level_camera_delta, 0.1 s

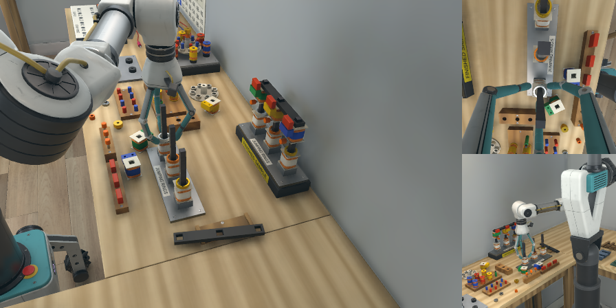R -116 553 701, 0 100 -1, -99 0 11, 40, tips 0 -26 199, 23 14 199, -23 13 199. Base. Camera 630, 5 65 76, 100 -8 0

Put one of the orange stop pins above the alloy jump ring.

R500494500i501500500m500500500
